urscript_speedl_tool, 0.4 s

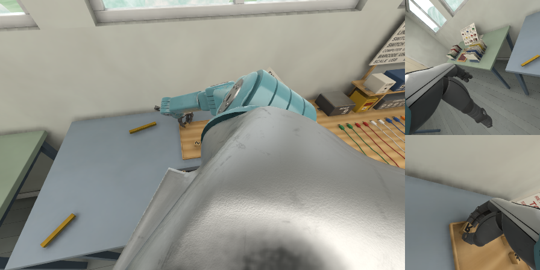R -93 654 624, 0 100 0, 60 0 80, 24, tips 15 26 124, 24 66 125, 6 65 125. L -468 306 -235, 0 100 0, 94 0 -34, 96, tips 15 12 123, 21 -106 124, 4 -106 125. Base. Head -70 51. Camera 685, 0 77 63, 100 0 0

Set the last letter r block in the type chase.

speedl(in_tool([0.000, 0.000, -0.024, 0.00, 0.00, 0.00]), a=5) # right
rq_move(232) # right
set_thumb([0.000, 0.006, -0.003]) # right
set_index([-0.001, -0.007, -0.002]) # right
set_middle([0.000, -0.004, -0.001]) # right
speedl(in_tool([0.000, 0.000, 0.000, 0.00, 0.00, 0.00]), a=5) # left
rq_move(0) # left
set_thumb([0.000, 0.000, 0.000]) # left
set_index([0.000, 0.000, 0.000]) # left
set_middle([0.000, 0.000, 0.000]) # left
set_base([0.000, 0.000, 0.000])
set_head([0.00, 0.00])
